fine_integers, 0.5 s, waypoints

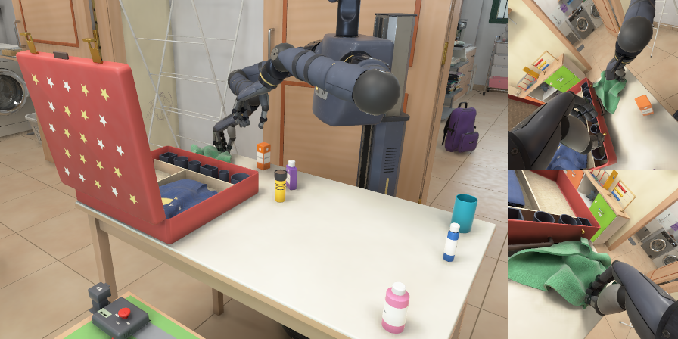R 453 -46 31, 0 0 -100, 98 -22 0, 0, tips 16 37 125, 21 51 126, 6 53 126, -13 47 122, -28 49 109. L 385 174 192, 0 0 -100, -76 65 0, 33, tips 15 -23 124, 21 -71 125, 4 -71 125, -13 -72 122, -28 -74 109. Base. Camera 579 1333 533, -15 -91 -38, -99 17 0
45251,-4643,3110,-24529,-19585,-5,0,1553,3685,12472,2099,5107,12566,583,5253,12567,-1267,4736,12178,-2783,4908,10927,38521,17377,19197,13079,-28529,-45,3311,1476,-2300,12428,2117,-7097,12524,421,-7125,12505,-1253,-7159,12166,-2804,-7412,10937,0,0,0

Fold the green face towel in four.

42581,-7355,3997,-23916,-20336,-40,0,2005,7633,10320,1885,2934,11485,519,4127,11956,-1266,4753,12176,-2772,4930,10926,38498,17357,19222,13082,-28536,-46,3277,1457,-2312,12400,2115,-7117,12527,417,-7190,12510,-1256,-7153,12170,-2798,-7366,10937,-1,0,0
